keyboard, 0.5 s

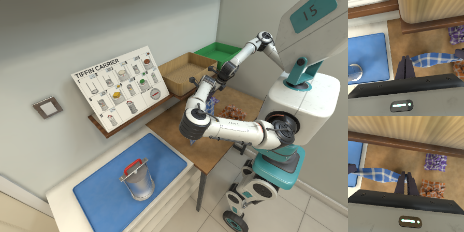R 193 641 844, -28 92 27, 71 0 71, 9. L 62 641 715, -28 92 28, 70 0 71, 2. Base. Camera 900, -3 69 73, 100 5 0

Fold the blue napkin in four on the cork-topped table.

R> a5 r35 w18 x2 L> a4 r35 w17 k1 l1
